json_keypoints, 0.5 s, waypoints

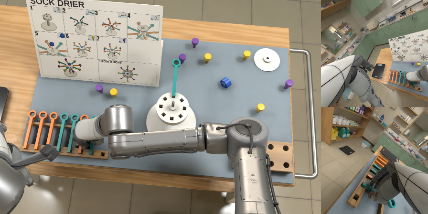R 624 -187 46, 0 0 -100, 69 72 1, 15, tips 16 34 134, 25 66 136, 6 65 135, -12 65 131. L 559 -49 483, 0 0 -100, -100 0 0, 104, tips 9 10 133, 25 -112 135, 6 -113 135, -11 -113 131. Base. Camera 258 -165 1165, 27 -23 -94, -64 -77 1
{"right": {"points": [623.6, -187.4, 165.5, 612.2, -199.6, 45.4, 636.1, -174.5, 45.6], "thumb": [15.9, 34.3, 134.2], "index": [25.3, 65.6, 135.7], "middle": [6.4, 64.9, 134.8], "ring": [-11.8, 65.5, 131.3]}, "left": {"points": [558.7, -49.5, 603.0, 496.7, -49.3, 483.1, 620.4, -49.3, 482.9], "thumb": [8.8, 9.9, 133.1], "index": [24.9, -112.5, 134.8], "middle": [6.5, -112.6, 135.3], "ring": [-11.4, -113.2, 131.3]}, "base": [0.0, 0.0, 0.000]}

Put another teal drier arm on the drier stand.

{"right": {"points": [623.3, -186.9, 160.2, 616.6, -193.8, 40.2, 630.4, -179.4, 40.2], "thumb": [16.2, 38.6, 134.9], "index": [24.5, 60.4, 135.5], "middle": [6.3, 57.5, 135.8], "ring": [-11.8, 62.4, 131.2]}, "left": {"points": [559.1, -49.6, 602.8, 497.1, -49.5, 482.9, 620.8, -49.4, 482.8]}, "base": [0.1, -0.5, 0.000]}
